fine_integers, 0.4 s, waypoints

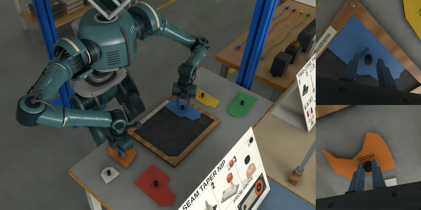R 359 -264 32, -1 0 -100, 100 -6 -1, 15. L 377 136 40, 0 0 -100, 85 53 0, 36. Base. Camera 975 -751 1072, -47 54 -70, 75 66 2
35938,-26424,3218,-22889,-21470,67,1458,37653,13552,4012,15183,27470,2,3579,0,0,0

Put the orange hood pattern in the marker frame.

35913,-26398,5694,-22860,-21439,39,0,37705,13602,6381,15190,27484,7,3496,-22,-19,-1
